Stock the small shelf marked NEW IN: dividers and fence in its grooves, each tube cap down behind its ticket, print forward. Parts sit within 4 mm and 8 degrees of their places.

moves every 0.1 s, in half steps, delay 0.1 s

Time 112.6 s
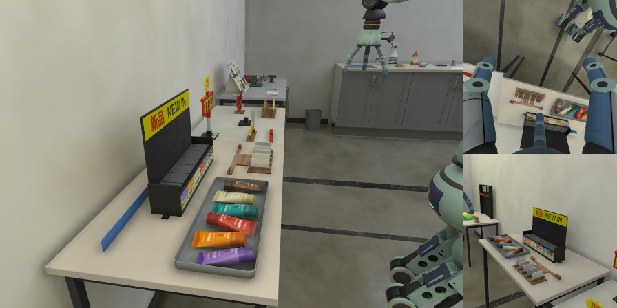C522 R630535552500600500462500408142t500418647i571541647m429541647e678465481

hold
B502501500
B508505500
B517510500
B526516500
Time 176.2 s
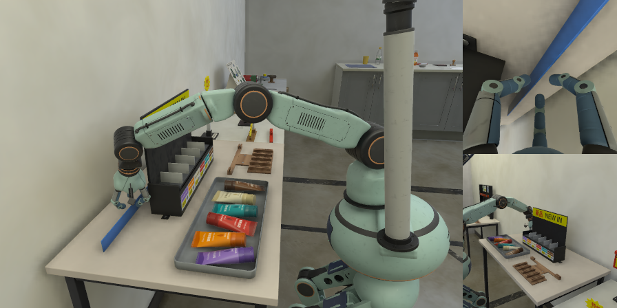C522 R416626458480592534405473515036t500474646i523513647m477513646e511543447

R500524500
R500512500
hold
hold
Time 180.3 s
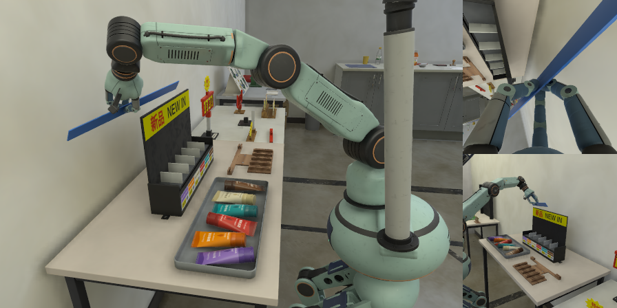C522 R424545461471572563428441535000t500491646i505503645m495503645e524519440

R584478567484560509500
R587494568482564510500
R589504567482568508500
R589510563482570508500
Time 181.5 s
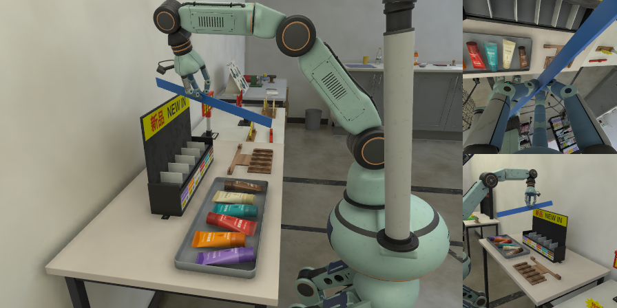C522 R476548496528594521560466572000t500491646i505503645m495503645e542502466

R516542539483570516500
R504558542480570515500
R493570546477568518500
R486582554477566518500
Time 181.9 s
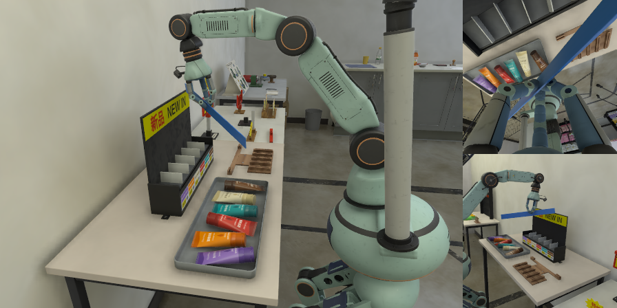C522 R477558503522597496590481540000t500491646i505503645m495503645e543502472

R482588555477562518500
R479596554481556517500
R478598552484546513500
R479596543488536512500
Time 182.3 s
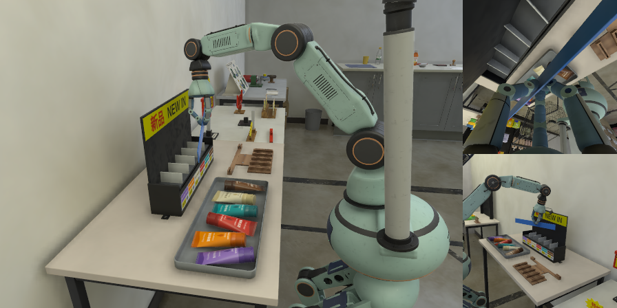C522 R472580515502596473600496495000t500491646i505503645m495503645e542509486

R482588529492524508500
R485572517498514505500
R490552508
R494528502501500502500
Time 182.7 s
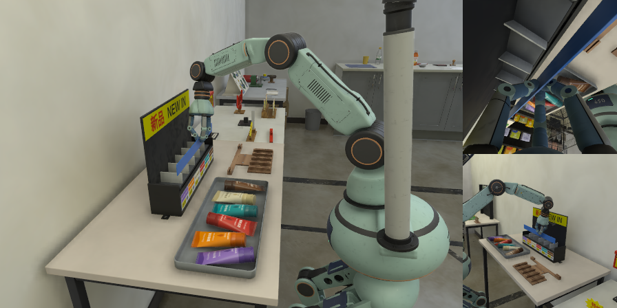C522 R468596520495595469598500482000t500491646i505503645m495503645e539514490

R497514499
hold
R500502500
R500500500
hold
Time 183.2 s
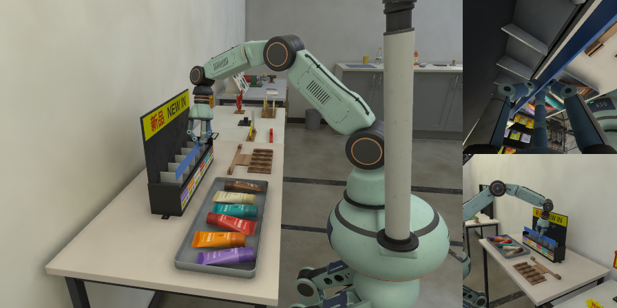C522 R468598520494595469598500482000t500491646i505503645m495503645e539515491

hold
R499500498499500498500
R497502497498500496500
R495504498497498497500
R495504498497498497500
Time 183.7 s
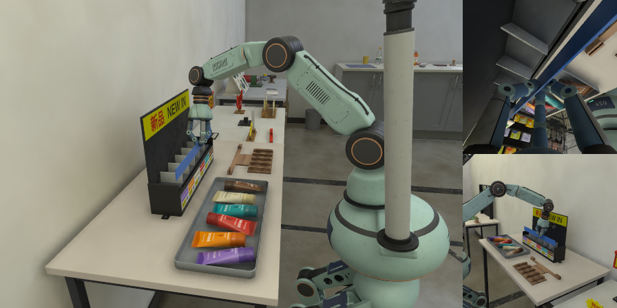C522 R467598519496595468599498483000t500491646i505503645m495503645e538516491

R499508498498500496500
R500512500499500498500
R500516500
R500520500
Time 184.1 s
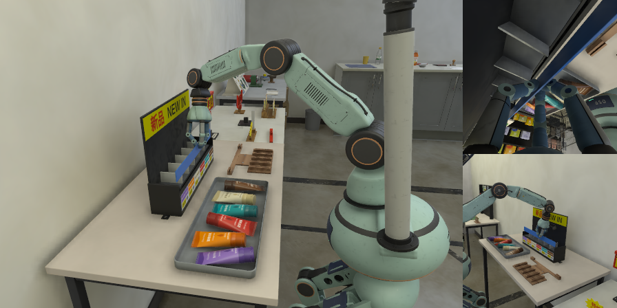C522 R467601519498594467599496483000t500491646i505503645m495503645e536518492

R500524500
R500528500
R500526500
R500520500
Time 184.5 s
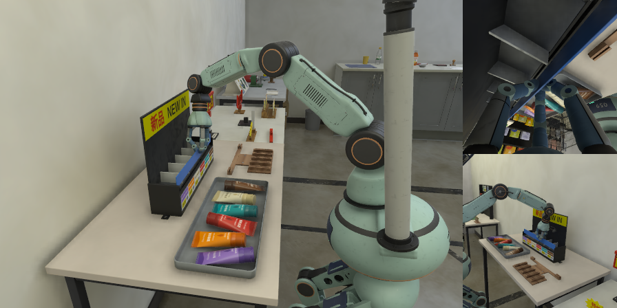C522 R467607519498594467599496483000t500491646i505503645m495503645e535520493

R500512500
R500506500
hold
hold
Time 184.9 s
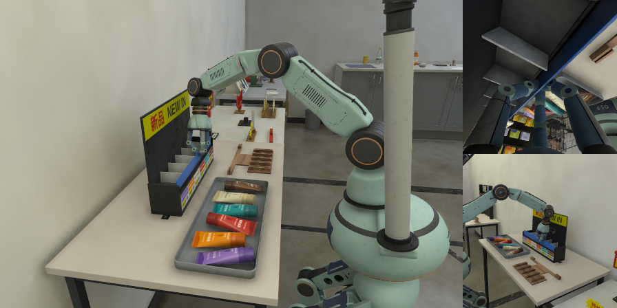C522 R467608519498594467599496483000t500491646i505503645m495503645e535520493

hold
R500502500
R501504502501500502500
R501508502
R500510500
R499512498
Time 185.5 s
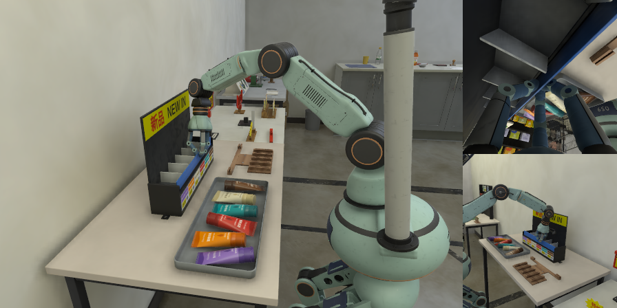C522 R467610519497595468599497483000t500491646i505503645m495503645e535520493

R500512500
R502514499
R502516499503500501500
R500514500
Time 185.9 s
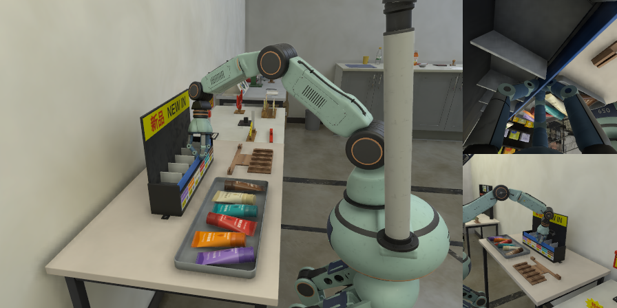C522 R467613519497595468599498483000t500491646i505503645m495503645e534521493

R500510500
R500508500
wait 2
Rt500497497i499499499m497501501
Rt500483502i504502501m497502501
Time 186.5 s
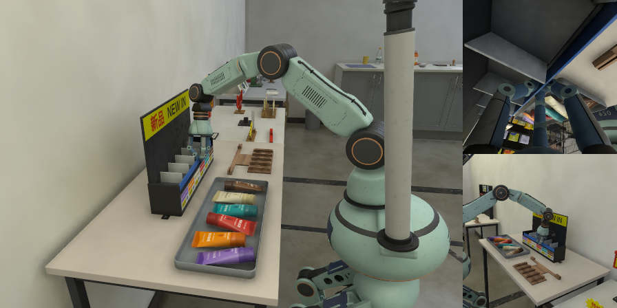C522 R467614519496595469599498483000t500491646i504503645m495503646e534521493

Rt500475506
Rt500472506i505502502
R500508500499500498500t500471505i507503503
Rt500471503i503501502
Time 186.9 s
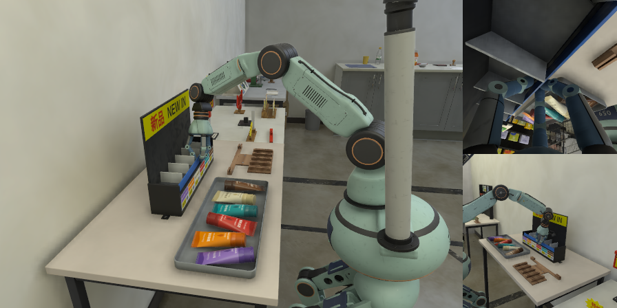C522 R467613519496595469599499483014t500474648i508505646m492505647e535521493

R497512499t500471501
Rt500471499i501500501
Rt500471497
R497512499t500471494i501500501
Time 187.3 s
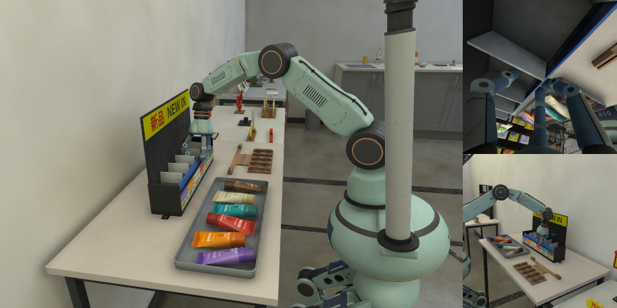C522 R467613519496595469599499483034t500443649i508505646m492505647e535521493

Rt500472491i504500502
Rt500496498i507501503
R501506497t500513503i510502504
R503498497t500525506i513503506
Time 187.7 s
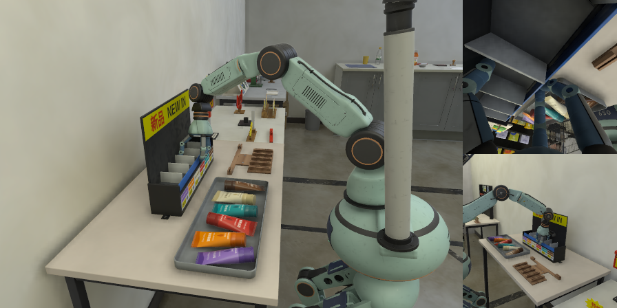C522 R467614519497595469599498483048t500420643i506503645m491505647e534521493

R507488497t500515503i516505506
R511466495500498500500t500506501i516508506
R511444489499496498500t500499500i511509504
R510430468500488496500t500497500i496502499
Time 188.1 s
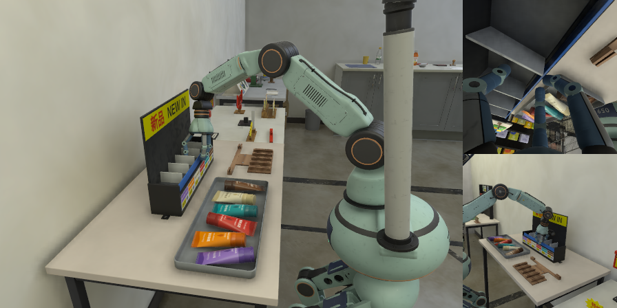C522 R469609518497595469599498484046t500439647i520508651m491505647e537517491

R511430443502478495500i489496496
R509442418502466495500t500497499i489495496
R509458403503460492500i493496497
R510476394505454491500
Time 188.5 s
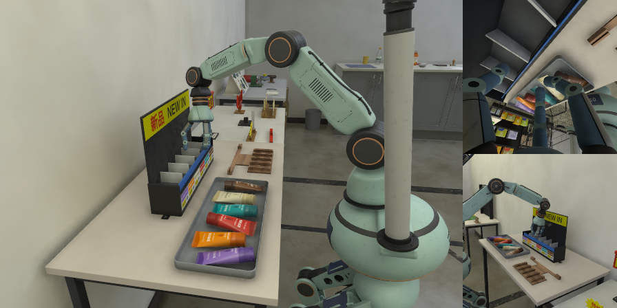C522 R471595504507595471600494504042t500436647i511507648m491505647e540509481

R508490390505450491500i498499499
R510500390504448494500
R512508389504446494500
R514514388505444496500
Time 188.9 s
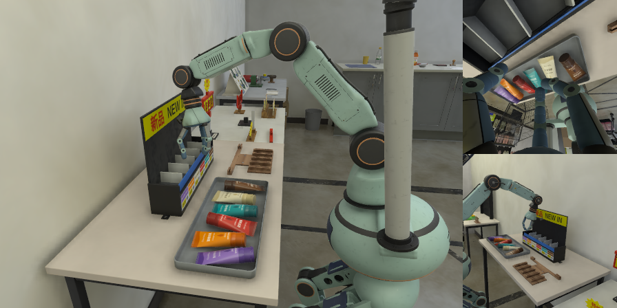C522 R474593481521596480591488540041t500435646i509505647m491505647e539505469

R517516389505444496500
R519520390504444498500
R519524390504444498500
R521528394503446501500
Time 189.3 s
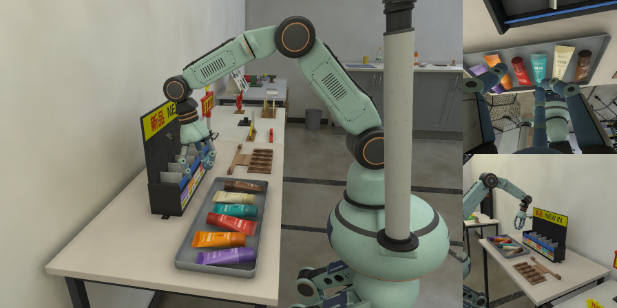C522 R478597460528596494569484570041t500435646i509505647m491505647e540503460

R521534396502448504500
R521544400500452504500
R521554409500458504500
R518564430499468503500
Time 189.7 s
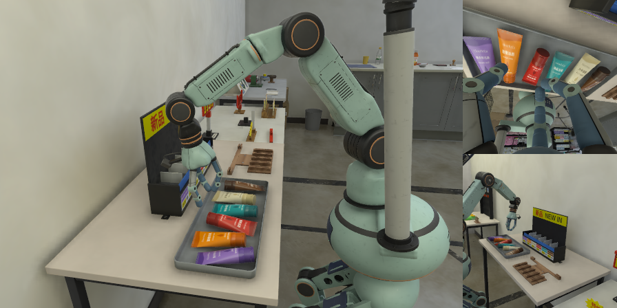C522 R483606435526596508533484593041t500435646i509505647m491505647e539503447

R517568452497478503500
R511556474
R507536491498496501500
R504518498
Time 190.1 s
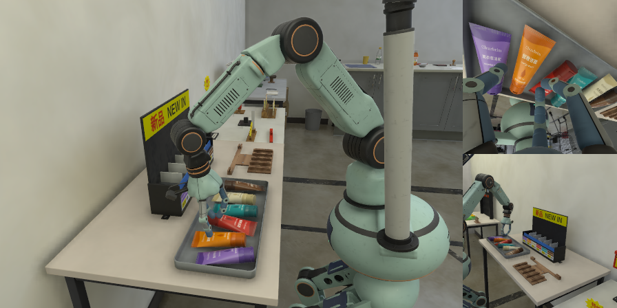C522 R486618426523597511520485597041t500435646i509505647m491505647e537505443

R500510500
hold
R501500502
hold
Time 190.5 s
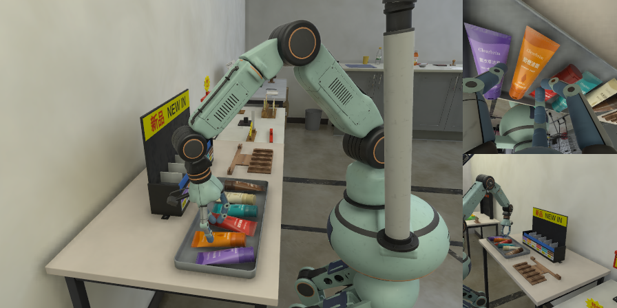C522 R486621425523597510519485597041t500435646i509505647m491505647e536506442

hold
R503512501t500498500
R505524502
R508532503
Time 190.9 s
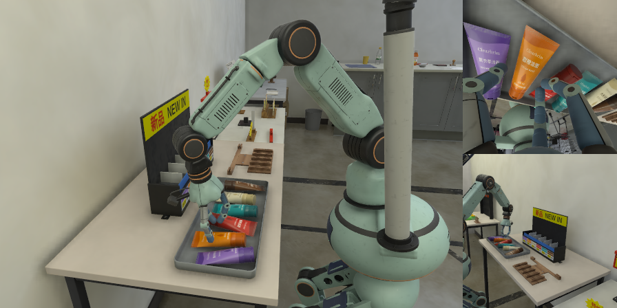C522 R487622426523597510519485597041t500434646i509505647m491505647e535507442

R508534503
R508532503
R508524503
R503512501t500499500
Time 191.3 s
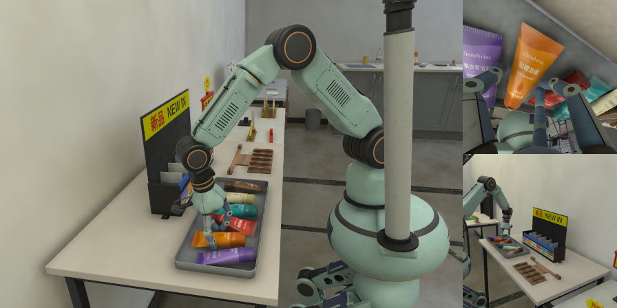C522 R489630427523597511519485597042t500433646i509505647m491505647e533509442

R500504500
hold
hold
hold
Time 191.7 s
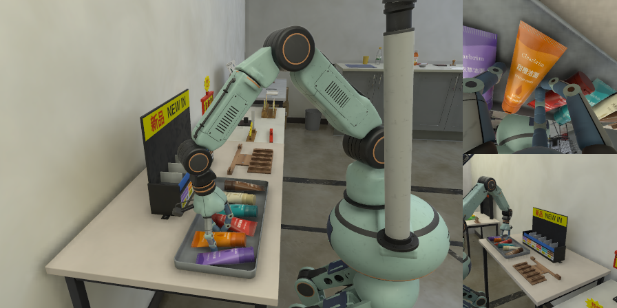C522 R489631427523597510519485597042t500432647i509505647m491505647e532509442

Rt500514502i496498499m503498499
hold
Rt500514501i497498499
Rt500514500
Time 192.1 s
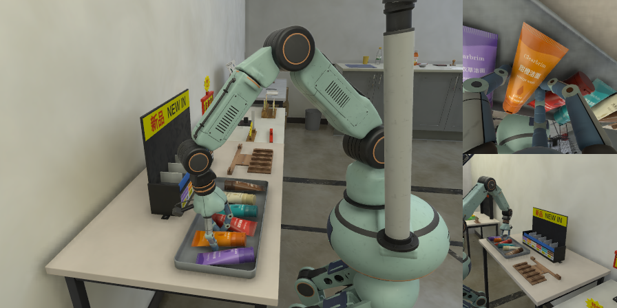C522 R489630427523597510519485597033t500443648i507505647m493505647e532509442

Rt500514499i496496497m503498498
Rt500514499i496494496m504495497
Rt500514499i496490496m505492496
Rt500515499i496490496m504491496
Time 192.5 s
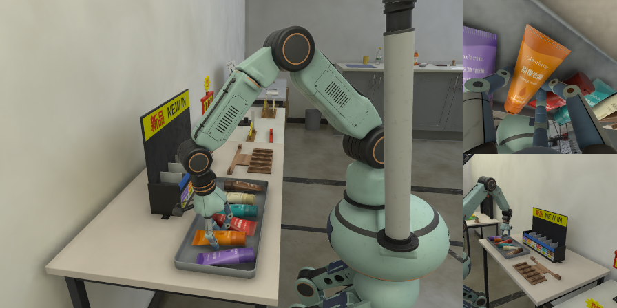C522 R489631427523597510519485597032t500446648i507507647m493507647e532509442

hold
Ri496493497m504491496
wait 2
R500484500
R501464502
R498442505500500504500
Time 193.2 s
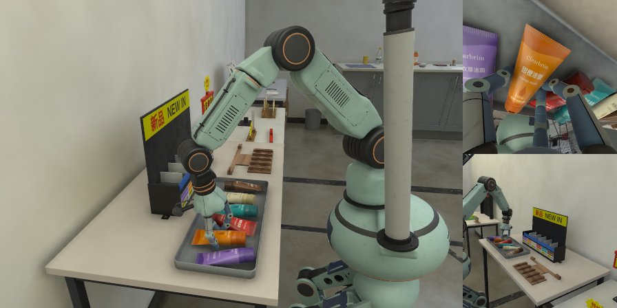C522 R489628427523597511519485597032t500446648i507507647m493506646e534508442

R493424514499500509500
R489414535495498519500
R480416556492496534500
R475426575491494547500
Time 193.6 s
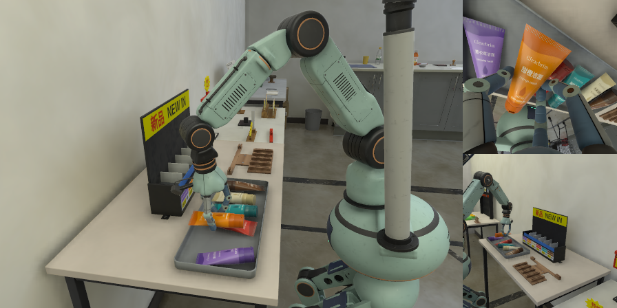C522 R487614430514599509520488597032t500446648i507507647m493506646e543500446

R471438586491494556500
R467448592494496563500
R466456594498496568500
R468464589502496566500
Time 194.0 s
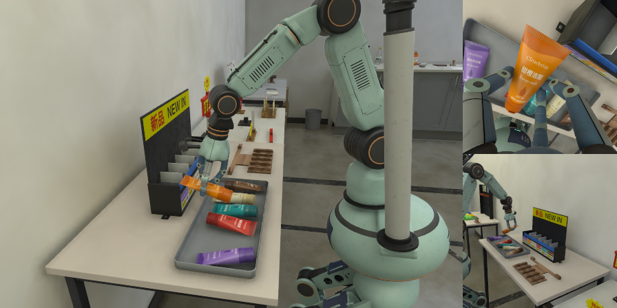C522 R478599451467595502517504598032t500446648i507507647m493506646e569487457

R468468585505498565500
R471474577508500562500
R474478572509500559500
R477480570510502556500
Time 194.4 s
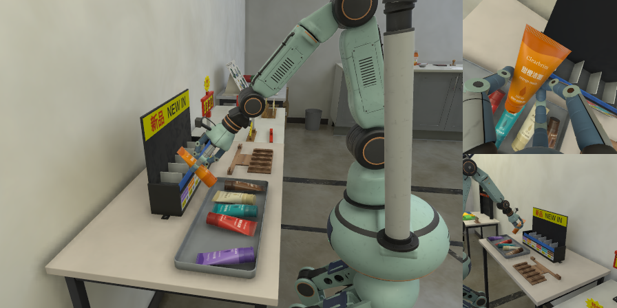C522 R470592468428569504513508599032t500446648i507507647m493506646e573485459

R479484565510502554500
R482486560511504552500
R480492556510506550500
R468506552508508546500
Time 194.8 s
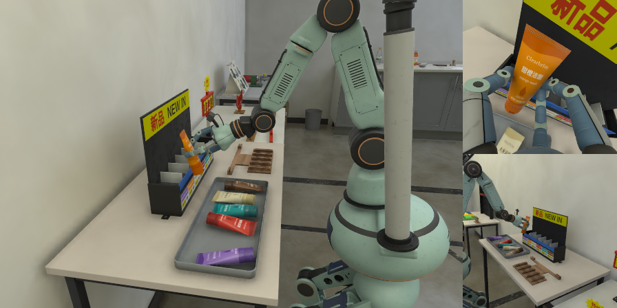C522 R465588482407535510512505599032t500446648i507507647m493506646e561491466

R456518544506508541500
R457518527504506526500
R468510511
R482504503
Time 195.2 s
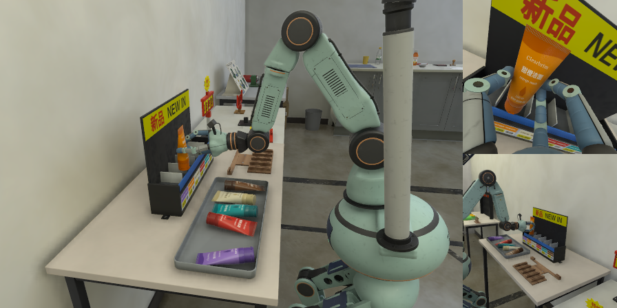C522 R456590490402512515516505599032t500446648i507507647m493506646e545501472

hold
hold
R497500499
hold
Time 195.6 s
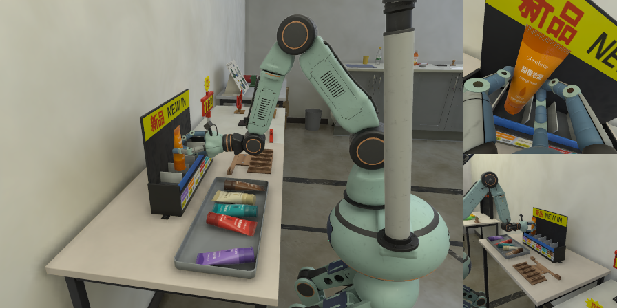C522 R455590491402511515516505599032t500446648i507507647m493506646e544502472

R500500500
hold
hold
R494510500498502501500t500509500m502495498
R486520504498504501500
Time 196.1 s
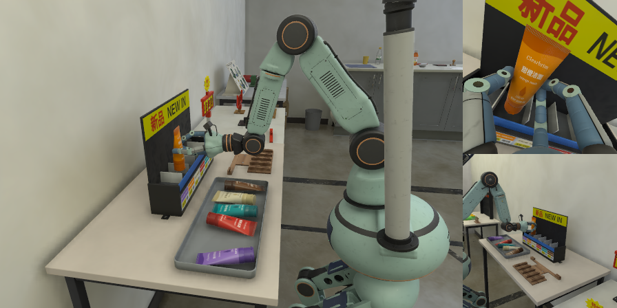C522 R454591491402511516516505599032t500446648i507507647m493506647e543502472

R483528505497504499500
R484530504497504499500i498496499m503494498
R492528501
R498522501t500506500
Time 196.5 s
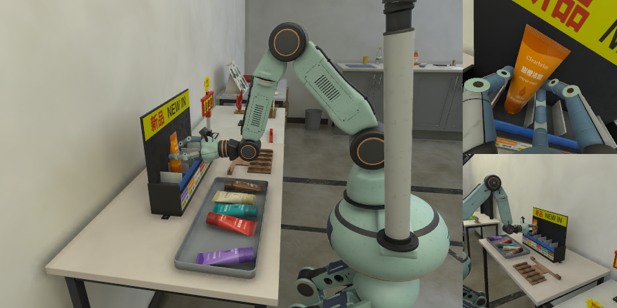C522 R451597491402512518519506598033t500446648i507507647m493506647e538507473

R500514500
R500508500
hold
hold
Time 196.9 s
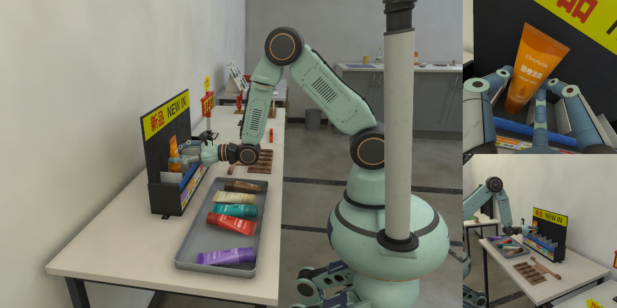C522 R451599491402511518519507598033t500445648i508506648m494506647e536509474

Rt500494500i502499500m498501500
hold
Rt500494499
R500502500t500494499
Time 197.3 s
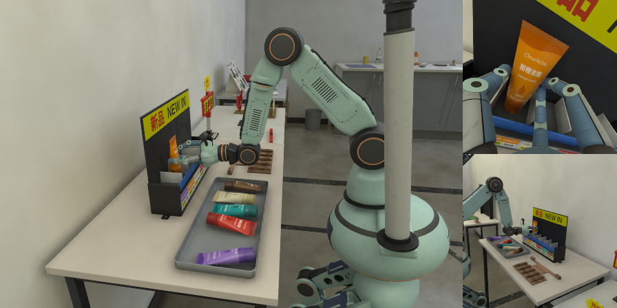C522 R451599492402512518519506598038t500439648i510506648m493506646e536509474

Rt500494499
hold
hold
Rt500498500
hold
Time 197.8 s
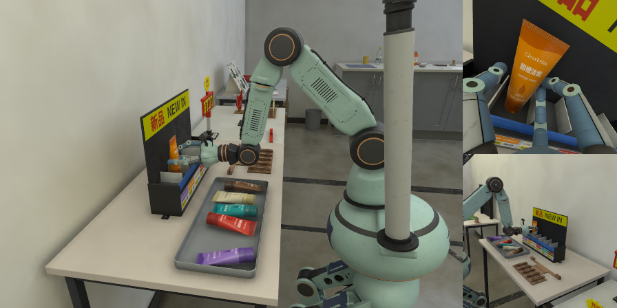C522 R451599491402512518519506598043t500432647i510506648m492506647e536509474

hold
R501498502t500498500
R503498503
R514496498
R528494495t500502500m500499500
R550490490497500493500t500503500
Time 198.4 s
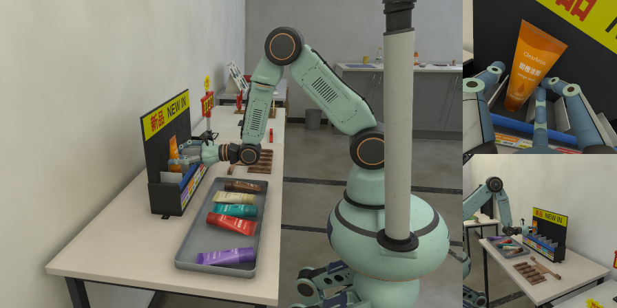C522 R453599491402512518519506598044t500430647i510505648m492506647e537508474

R568490487495502483500t500503500
R572498485491502467500t500502500
R566510486488504455500m499499500
R551514487487504449500
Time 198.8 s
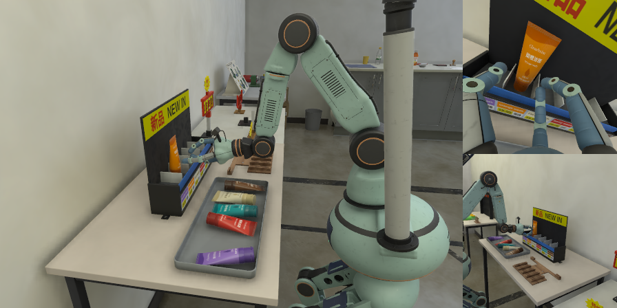C522 R468599489406530518521508597042t500433647i510505648m492506647e552496469

R541516489487504449500
R533514491486506450500
R529514492487506449500
R527512493487506447500
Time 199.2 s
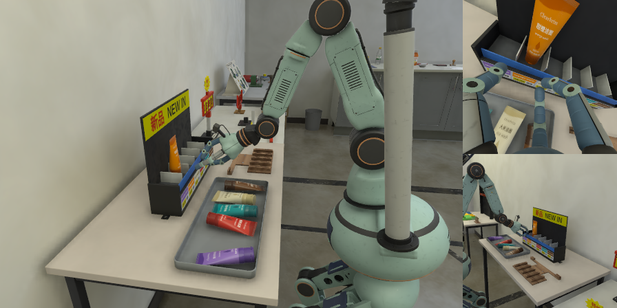C522 R477603486424563517528508596042t500434647i510505648m491505647e567488463

R526514494486506445500
R527516493488508440500
R531518491488510436500
R537520489488512429500
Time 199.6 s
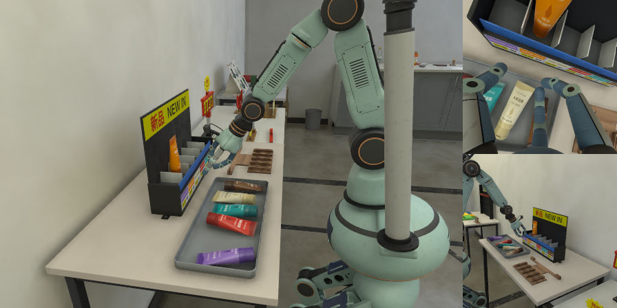C522 R484606485458590513536503593042t500434647i510505648m491505647e567488462

R542528487488512425500
R547542487489510427500
R547554489491508437500
R536552492493506457500
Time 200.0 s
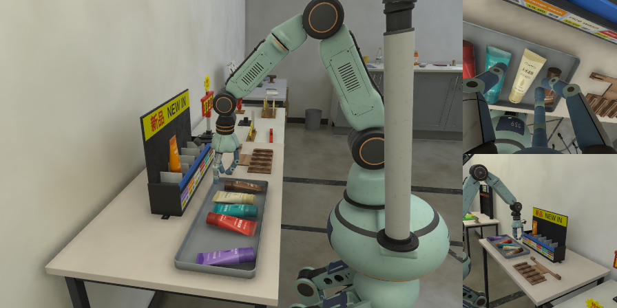C522 R495613482510599507541490591042t500434647i510505648m491505647e550496465

R518540497496502480500
R509524501
R504512500
hold
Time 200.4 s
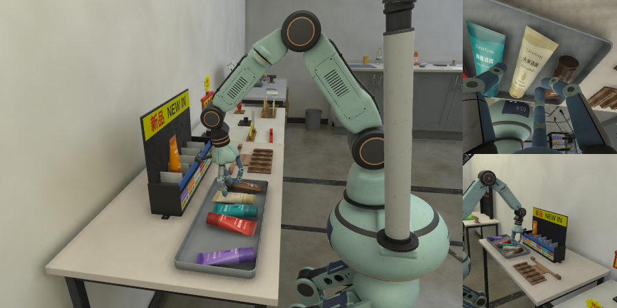C522 R499621481524597504541486590042t500434647i510505648m491505647e545500466

hold
hold
R504512498502500499500t500501500
R506526500
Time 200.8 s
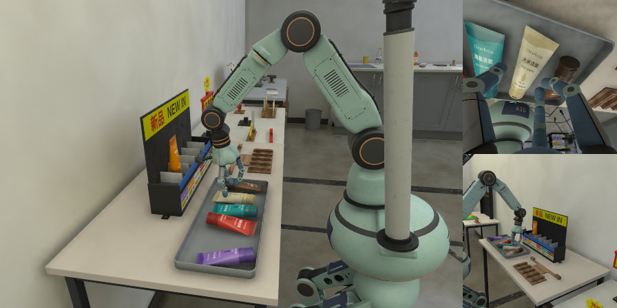C522 R499621481524597505541486590042t500434647i510505648m491505647e545500466

R509534501t500501500
R508534503
R507530501
R506526500
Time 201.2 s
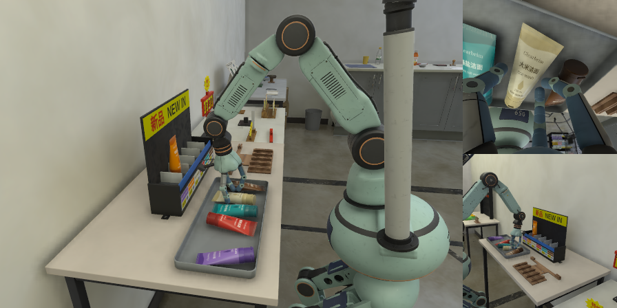C522 R501629481524597505541485590041t500435647i510505648m491505647e541503467

R504514500
hold
R500502500t500499500
Rt500498500
Rt500504500i495498498m504498499
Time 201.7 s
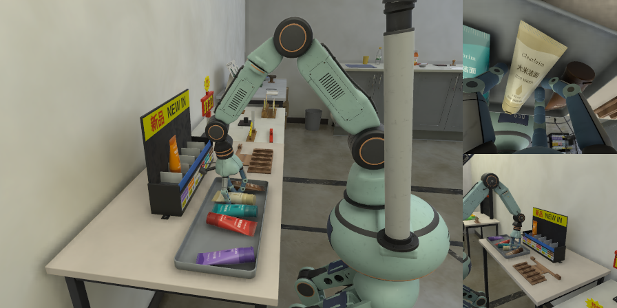C522 R502631481524597505541485590041t500435647i510505648m491505647e541503468

Rt500514501
hold
Ri498499499
Ri498498498m502498498
